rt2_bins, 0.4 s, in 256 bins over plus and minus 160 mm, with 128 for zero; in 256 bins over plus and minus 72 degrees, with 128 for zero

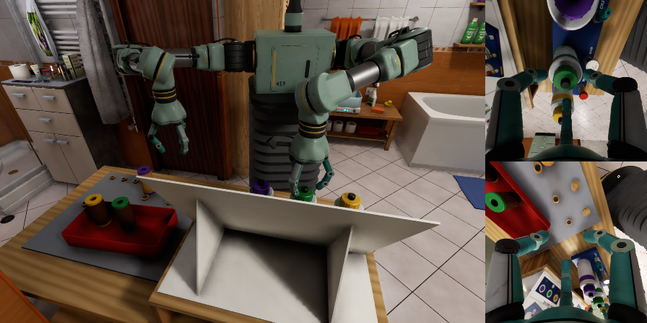R 384 -399 249, 0 0 -100, -26 96 0, 61, tips 0 -39 147, 34 19 146, -33 19 146. L 532 -34 215, 0 0 -100, -94 -33 0, 62, tips 0 38 147, 35 -21 146, -34 -18 147. Base. Camera 1042 -192 626, -83 0 -55, 1 100 -2

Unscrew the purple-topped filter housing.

0 128 128 128 128 128 128 145 128 128 128 128 128 128 128 128 128 112 70 134 128 128 111 145 128 128 128 128 128 128 128 128 128 128 128 128
